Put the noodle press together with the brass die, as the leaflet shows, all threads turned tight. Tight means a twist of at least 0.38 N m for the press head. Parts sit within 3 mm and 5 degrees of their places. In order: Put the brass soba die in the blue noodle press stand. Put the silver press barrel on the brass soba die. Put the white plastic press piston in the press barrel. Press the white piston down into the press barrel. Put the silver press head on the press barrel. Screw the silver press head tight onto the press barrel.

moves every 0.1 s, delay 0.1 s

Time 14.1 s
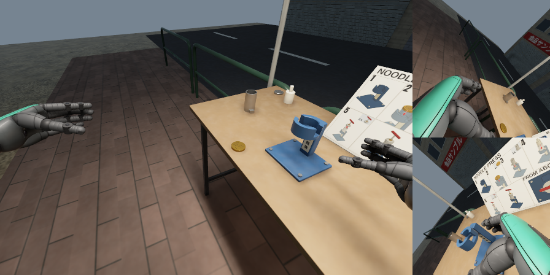C538 R588568323446517583584509553096t515488623i521606624m504606625r487607622l472604602e575606202 L436550335590524535538492408096t515512623i521394624m504394625r487393622l472396602e421603245 E510530

hold
E490499
E466497
E432494
E400491
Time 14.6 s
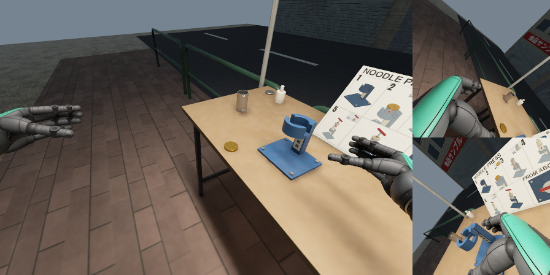C538 R581569329441517579580509559096t515488623i521606624m504606625r487607622l472604602e577606207 L428550330588524542544492411096t515512623i521394624m504394625r487393622l472396602e420603239 E506530

E380489
E378488
E393490
E424493
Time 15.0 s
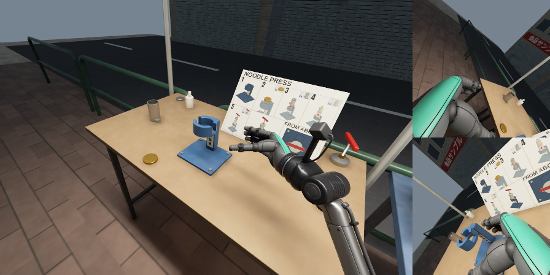C535 R525569352411517542544509589096t515488623i521606624m504606625r487607622l472604602e578607242 L389551282559524577581492442096t515512623i521394624m504394625r487393622l472396602e425604198 E479527

hold
hold
hold
hold
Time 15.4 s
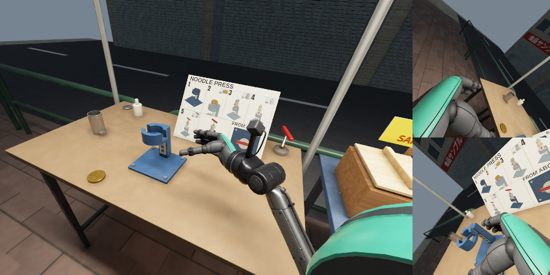C533 R500570354404517524525509596096t515488623i521606624m504606625r487607622l472604602e574608256 L381552258542524587591492459096t515512623i521394624m504394625r487393622l472396602e432605183 E467526

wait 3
R500497500e496499499 L500497500e500497497
R500489499e489494496 L501489499e499488492
R501479499501500500500e484487495 L501480499e499479488
R501473499e483482496 L501474498501500500500e498473487
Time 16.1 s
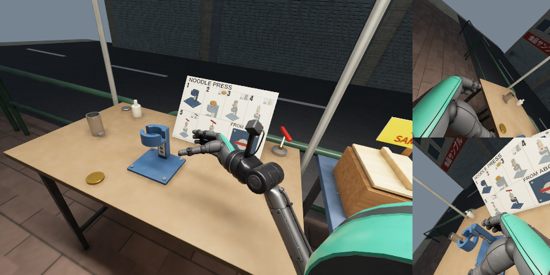C533 R499570354404516523525509596096t515488623i521606624m504606625r487607622l472604602e571609257 L381551258542524588591492459096t515512623i521394624m504394625r487393622l472396602e432604181 E467526

R500473499e484481498 L500473499e497472488
R499477500e486480497 L500477500e498474490
R499482501e489480495 L500481501e501476492
R499488501499500500500e491480492 L499488501499500500500e505478491
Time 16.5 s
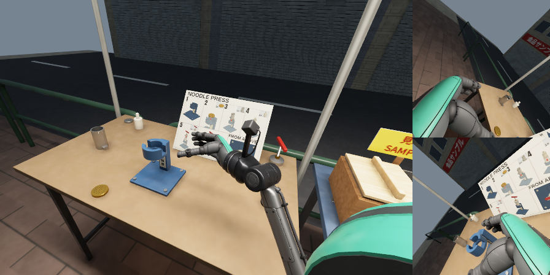C531 R497569358404516523525508597096t515488623i521606624m504606625r487607622l472604602e562611260 L378551262542523588591493459096t515512623i521394624m504394625r487393622l472396602e428603180 E467526

Re492487492 L499495501e504486492
R500500500
hold
hold
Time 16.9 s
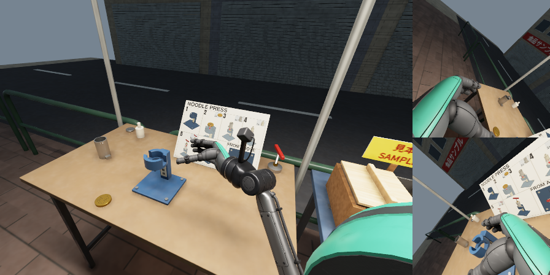C530 R495573360404516523525509596096t515488623i521606624m504606625r487607622l472604602e558612259 L377555264542524588591492459096t515512623i521394624m504394625r487393622l472396602e428604179 E467526

hold
hold
B502503497
B507508490
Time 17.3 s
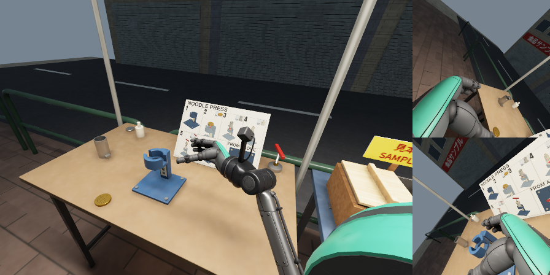C530 R495573360404516523525509596096t515488623i521606624m504606625r487607622l472604602e558612259 L377554264542524588591492459096t515512623i521394624m504394625r487393622l472396602e428604179 E467526

B512513483
B517519477
B522524471
L498501500 B526529464
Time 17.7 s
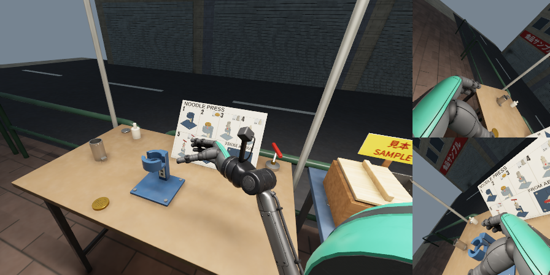C530 R495572360404516523525509596096t515488623i521606624m504606625r487607622l472604602e557612259 L377554264541524588591492459096t515512623i521394624m504394625r487393622l472396602e428604179 E467526

B530533458
B535538452
B539541448
B542544444
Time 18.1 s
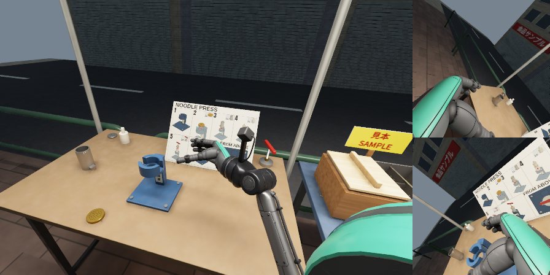C530 R495572360404516523525509596096t515488623i521606624m504606625r487607622l472604602e557612259 L377554264541524588591492459096t515512623i521394624m504394625r487393622l472396602e428604180 E467526

B545547440
B548550436
B549551434
B550552433
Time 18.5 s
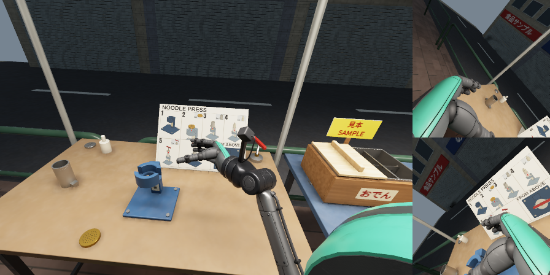C530 R495572360404516523525509596096t515488623i521606624m504606625r487607622l472604602e558612259 L377554264541524588591492459096t515512623i521394624m504394625r487393622l472396602e428604179 E467526

B551552433
B552553432
B551552433
B549551435
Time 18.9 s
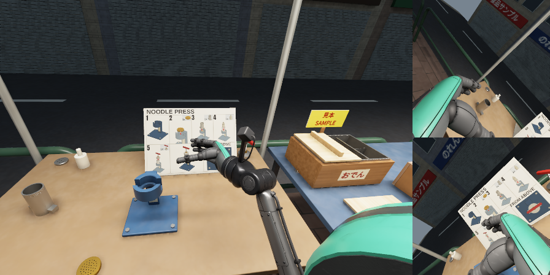C530 R495572360404516523525509596096t515488623i521606624m504606625r487607622l472604602e558612259 L377554264542524588591492459096t515512623i521394624m504394625r487393622l472396602e428604179 E467526

B547549437
B545547439
B542545443
B539542447
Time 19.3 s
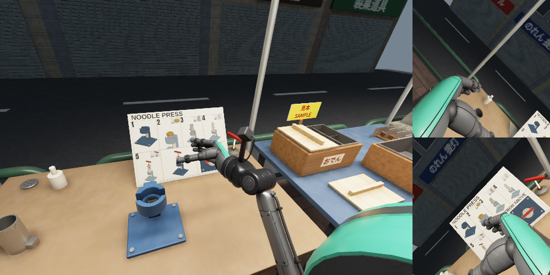C530 R495572360404516523525509596096t515488623i521606624m504606625r487607622l472604602e558612259 L377555264542524588591492459096t515512623i521394624m504394625r487393622l472396602e429604179 E467526

B536538452
B532534458
B527529463
B522524469
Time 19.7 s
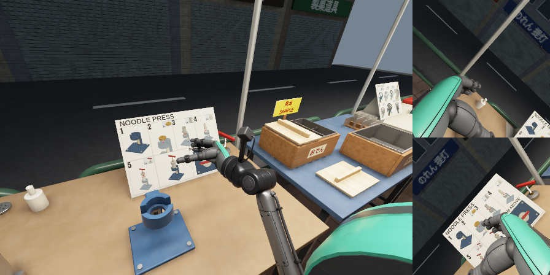C530 R495572360404517523525509596096t515488623i521606624m504606625r487607622l472604602e559612259 L377555264542524588591492459096t515512623i521394624m504394625r487393622l472396602e429604179 E467526

B517519476
B512514483
B507509490
hold
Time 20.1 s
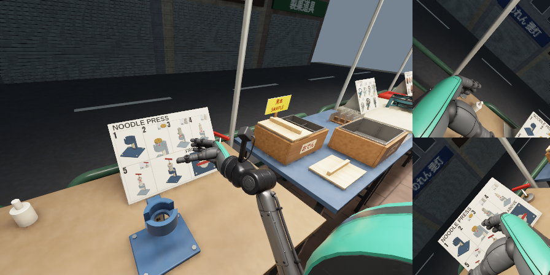C530 R495572360404517523525509596096t515488623i521606624m504606625r487607622l472604602e559612259 L377555264542524588591492459096t515512623i521394624m504394625r487393622l472396602e429604179 E467526

hold
hold
hold
hold
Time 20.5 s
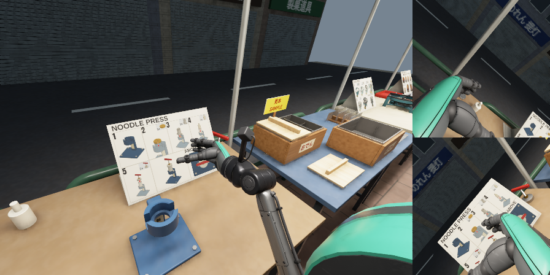C530 R495572360404516523525509596096t515488623i521606624m504606625r487607622l472604602e558612259 L377554264542524588591492459096t515512623i521394624m504394625r487393622l472396602e428604179 E467526

hold
E512506
E538522
E572541
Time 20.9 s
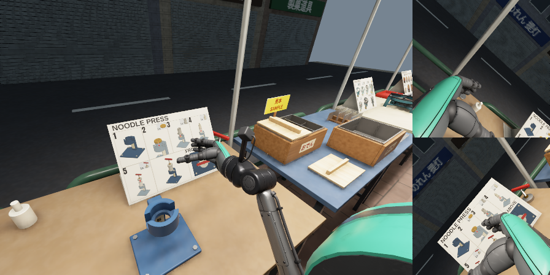C530 R496572360404516524526509596096t515488623i521606624m504606625r487607622l472604602e558612259 L377554265542524587591492458096t515512623i521394624m504394625r487393622l472396602e428604180 E467526

E601557
E613564
E605559
E577544
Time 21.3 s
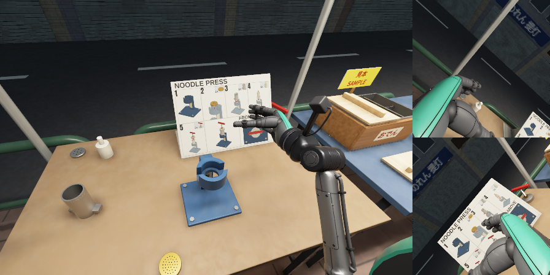C542 R543568356419516556558509581096t515488623i521606624m504606625r487607622l472604602e566608239 L398550309570524567570492429096t515512623i521394624m504394625r487393622l472396602e416599211 E488538

hold
hold
hold
hold
